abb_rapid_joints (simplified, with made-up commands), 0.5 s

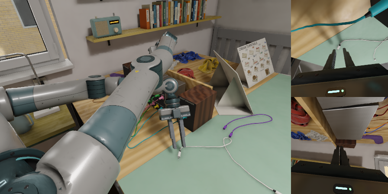R joints 95 -8 -90 12 127 -51 -46, 941 113 265, 47 66 -58, -81 58 0, 4. L joints 78 -9 -84 58 108 -79 -74, 549 -250 48, -41 -39 -83, 69 -72 0, 30. Torso joints 668. Base. Camera 98 -420 595, 69 50 -53, 56 -83 -7
T_ROB_R: MoveAbsJ [95.2,-8.5,-89.7,11.9,127.0,-51.5,-45.6], v10, fine, tool0;
T_ROB_R: g_MoveTo 3.9;
T_ROB_L: MoveAbsJ [78.3,-8.6,-83.9,57.7,108.5,-79.5,-73.7], v10, fine, tool0;
T_ROB_L: g_MoveTo 29.7;
Set_torso [668.0];
Set_base [0.0,0.0,0.0];

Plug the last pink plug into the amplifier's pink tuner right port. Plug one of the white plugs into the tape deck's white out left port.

T_ROB_R: MoveAbsJ [95.1,-9.0,-89.5,10.8,127.2,-51.9,-46.2], v10, fine, tool0;
T_ROB_R: g_MoveTo 6.9;
T_ROB_L: MoveAbsJ [78.3,-8.4,-84.0,58.6,108.3,-79.2,-72.9], v10, fine, tool0;
Set_base [-0.1,0.0,0.0];
